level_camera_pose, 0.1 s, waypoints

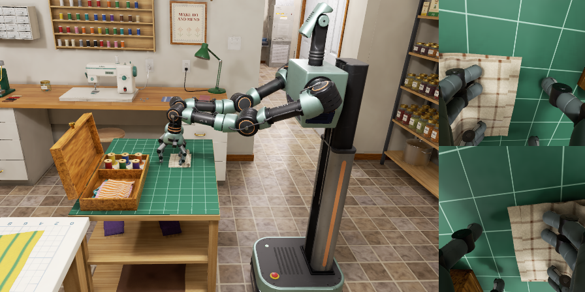R -210 698 1536, -13 99 -6, 99 13 -5, 70, tips 0 -44 145, 12 43 147, -12 43 147. L -198 699 1435, -11 99 3, -98 -11 -14, 70, tips 0 44 145, 12 -42 147, -12 -43 147. Base. Camera 1582, 1 40 92, 100 -3 0
R448675634487599494599513495070t500500500i500500500m500500500 L450675609489599503402489486070t500500500i500500500m500500500 B500500500

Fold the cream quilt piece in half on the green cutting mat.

R445674634483598493599516495070i500498500 L449675608486599504402487486069i500501500
